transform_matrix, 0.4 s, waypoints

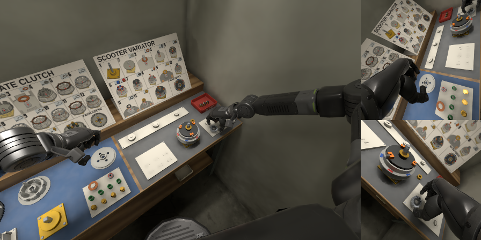R 487 -307 45, 0 0 -100, 83 56 0, 30, tips 15 16 124, 15 78 125, 6 44 74, -10 40 66, -21 39 60. L 398 195 182, 0 0 -100, -90 44 0, 23, tips 16 -21 106, 17 -73 107, 6 -44 74, -10 -40 66, -21 -39 59. Base. Head -15 50. Camera 67 -20 666, 62 -17 -77, -26 -97 0
right matrix: -0.560 0.828 0.003 0.487 0.828 0.560 -0.002 -0.307 -0.003 0.001 -1.000 0.045; gripper: 0.030; thumb: 0.015 0.016 0.124; index: 0.015 0.078 0.125; middle: 0.006 0.044 0.074; ring: -0.010 0.040 0.066; little: -0.021 0.039 0.060
left matrix: -0.436 -0.900 0.000 0.398 -0.900 0.436 0.000 0.195 0.000 0.000 -1.000 0.182; gripper: 0.023; thumb: 0.016 -0.021 0.106; index: 0.017 -0.073 0.107; middle: 0.006 -0.044 0.074; ring: -0.010 -0.040 0.066; little: -0.021 -0.039 0.059
base: 0.000 0.000 0.000
head: -0.262 0.872

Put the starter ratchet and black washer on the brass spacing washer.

right matrix: -0.558 0.830 0.001 0.487 0.830 0.558 0.000 -0.307 0.000 0.000 -1.000 0.027; gripper: 0.029; index: 0.015 0.077 0.125; middle: 0.006 0.043 0.074; ring: -0.010 0.040 0.065
left matrix: -0.439 -0.898 0.002 0.398 -0.898 0.439 0.000 0.194 0.000 -0.002 -1.000 0.183; gripper: 0.024; thumb: 0.016 -0.020 0.106; index: 0.016 -0.073 0.108; middle: 0.006 -0.044 0.075; ring: -0.010 -0.041 0.065
base: 0.000 0.000 0.001
head: -0.262 0.871
